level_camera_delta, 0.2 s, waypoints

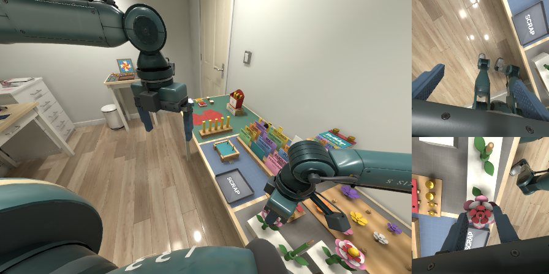R 187 397 167, 0 100 0, -70 0 -71, 40. L -99 210 293, 0 100 0, 94 0 -34, 110. Base. Camera 551, 0 62 79, 100 0 0

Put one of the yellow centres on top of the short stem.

R501495501500500500507 L500500500 B500500500
